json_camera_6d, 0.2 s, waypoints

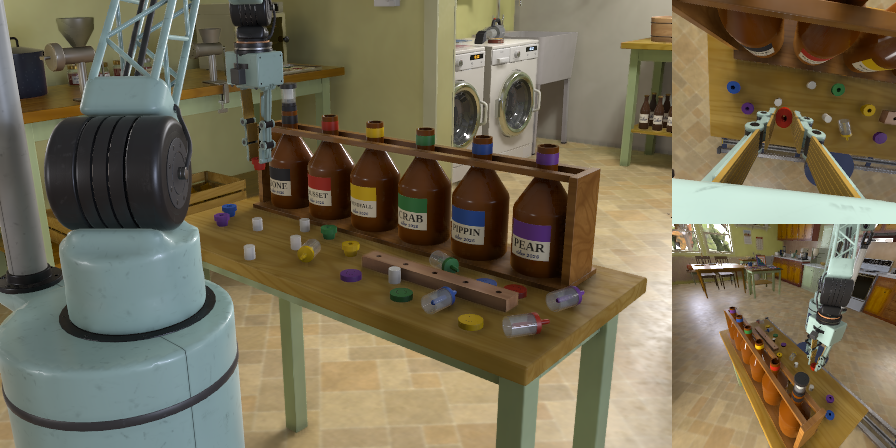R -189 -177 1754, 2 95 32, 73 20 -66, 32. Camera 586, -3 -95 -32
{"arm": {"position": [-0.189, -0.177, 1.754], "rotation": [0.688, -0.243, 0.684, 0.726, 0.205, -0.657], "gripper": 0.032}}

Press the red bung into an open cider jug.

{"arm": {"position": [-0.156, -0.221, 1.760], "rotation": [0.688, -0.247, 0.683, 0.725, 0.201, -0.658], "gripper": 0.001}}
